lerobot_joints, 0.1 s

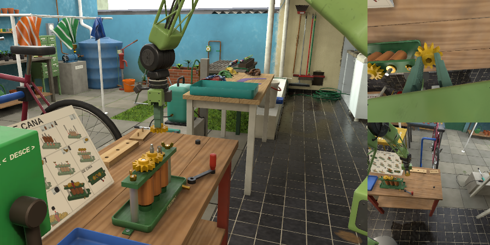R joints -5 46 105 -1 29 -29, 854 64 184, 1 -1 -100, 57 -82 1, 26. Torso joints 775. Base. Camera 59 793 524, 65 -70 -29, -73 -68 0
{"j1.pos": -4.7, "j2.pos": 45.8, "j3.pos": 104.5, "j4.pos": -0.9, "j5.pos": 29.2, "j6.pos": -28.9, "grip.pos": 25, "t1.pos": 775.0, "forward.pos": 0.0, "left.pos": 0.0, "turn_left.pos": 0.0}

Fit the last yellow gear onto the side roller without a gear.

{"j1.pos": -7.8, "j2.pos": 43.1, "j3.pos": 108.2, "j4.pos": -0.4, "j5.pos": 28.8, "j6.pos": -27.8, "grip.pos": 0, "t1.pos": 775.0, "forward.pos": 0.0, "left.pos": -0.1, "turn_left.pos": 0.0}
